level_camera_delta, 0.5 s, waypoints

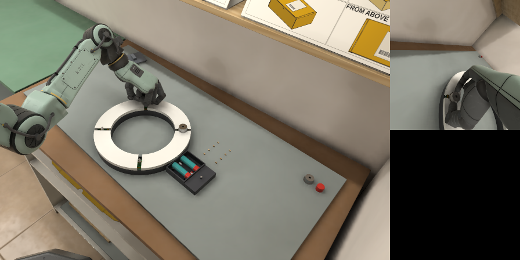R -132 702 795, -1 100 0, 97 1 -25, 17, tips 22 30 130, 24 79 131, 8 53 77, -13 52 69. Base. Camera 1510, 4 72 69, 100 -5 0

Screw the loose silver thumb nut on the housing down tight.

R503500501501422499499t500501499i500501500m500499511r500497511 B500500500
